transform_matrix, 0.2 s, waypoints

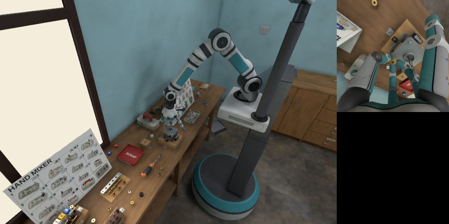R 458 303 127, 0 0 -100, 21 98 0, 15, tips 0 -14 147, 98 -32 140, 9 13 146, -10 13 147, -102 -33 139. Base. Camera -25 1137 958, 41 -69 -60, -86 -52 2
matrix: -0.977 0.211 0.003 0.458 0.211 0.977 -0.001 0.303 -0.004 -0.001 -1.000 0.127; gripper: 0.015; thumb: 0.000 -0.014 0.147; index: 0.098 -0.032 0.140; middle: 0.009 0.013 0.146; ring: -0.010 0.013 0.147; little: -0.102 -0.033 0.139
base: 0.000 0.000 0.000

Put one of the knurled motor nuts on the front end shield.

matrix: -0.977 0.211 0.003 0.458 0.211 0.977 -0.001 0.303 -0.003 -0.001 -1.000 0.125; gripper: 0.013; ring: -0.009 0.013 0.147; little: -0.103 -0.033 0.138
